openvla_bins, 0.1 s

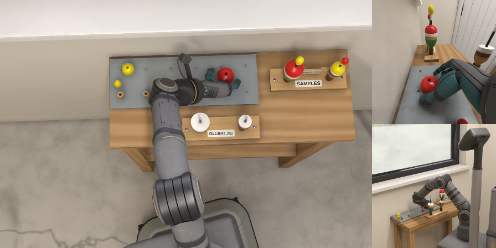R 102 -124 1341, 29 -47 83, 91 41 -9, 40, tips 13 3 104, 12 75 105, 5 37 62. Camera 1318, -1 -19 -98

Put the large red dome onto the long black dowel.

128 128 128 128 128 128 126 128 128 128 128 128 128 128 128 128
